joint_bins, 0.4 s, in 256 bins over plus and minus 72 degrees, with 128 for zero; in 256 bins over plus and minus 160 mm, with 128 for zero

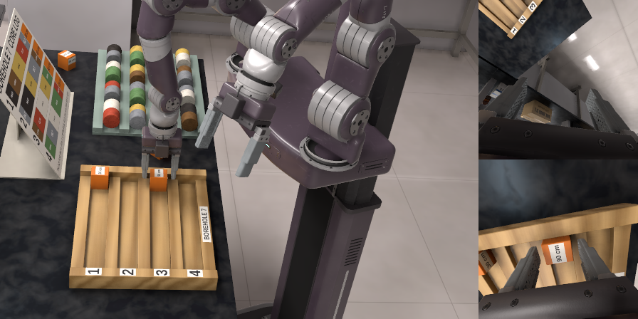R joints -9 45 25 123 0 -13 -61, 303 -151 909, 0 0 -100, -94 34 0, 61. L joints 19 -13 9 119 0 41 0, 380 298 1294, 37 13 -92, -32 95 0, 94. Torso joints 846. Base. Camera 922 1259 2080, -42 -70 -58, -89 43 13

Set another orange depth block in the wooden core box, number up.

143 115 128 138 132 131 155 165 128 128 128 128 128 128 128 255 128 128 128 128
